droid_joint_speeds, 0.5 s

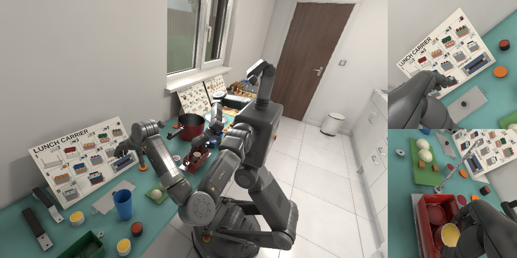R joints 86 13 -106 128 -144 71 -101, 290 84 58, 0 0 -100, 67 74 0, 26, tips 15 18 124, 15 73 125, 6 45 63, -10 42 56, -22 42 51. L joints -8 73 44 113 77 -88 11, 380 490 242, 0 0 -100, -100 0 0, 96, tips 15 12 123, 21 -106 124, 4 -106 125, -13 -107 122, -28 -104 102. Torso joints 258. Base. Camera -120 857 764, 43 -74 -51, -83 -55 9

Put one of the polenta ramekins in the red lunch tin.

[-0.04, -0.01, -0.03, -0.03, -0.05, -0.02, 0.00, 0.88, 0.000, 0.000, 0.000, 0.000, 0.000, 0.000, 0.000, 0.000, 0.000, 0.000, 0.000, 0.000, 0.000, 0.000, 0.000, 0.00, 0.00, 0.00, 0.00, 0.00, 0.00, 0.00, 0.00, 0.000, 0.000, 0.000, 0.000, 0.000, 0.000, 0.000, 0.000, 0.000, 0.000, 0.000, 0.000, 0.000, 0.000, 0.000, 0.000, 0.000, 0.000, 0.000]
